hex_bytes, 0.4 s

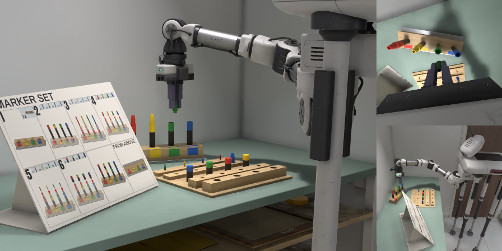R -39 255 1867, 0 100 -2, 76 1 65, 12. Base. Camera 429, 0 17 99, 100 -1 0

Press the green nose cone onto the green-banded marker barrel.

8C78028F88047F8800FFF800800800
